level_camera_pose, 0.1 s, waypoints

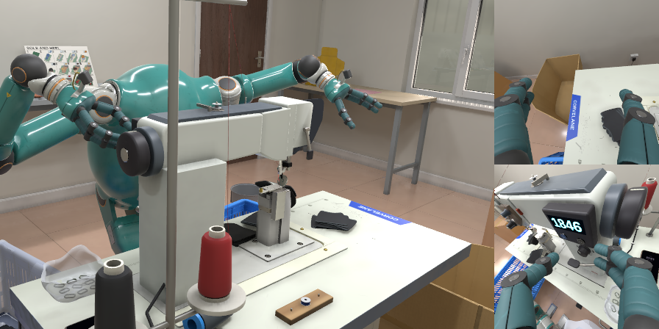R -262 249 1024, 85 51 -10, -24 22 -95, 53, tips 0 -35 146, 12 34 147, -12 34 146. L 371 255 1446, 71 55 -44, -65 27 -71, 126, tips 0 75 145, 12 -74 147, -12 -74 147. Base. Camera 586, 2 29 96, 100 -6 0
R435562506585551490476522405053t500500500i500500500m500500500 L593564611571555456435527429126t500500500i500500500m500500500 B500500500

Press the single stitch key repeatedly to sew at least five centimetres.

R435569500584553487468528409053t500499500i500501500
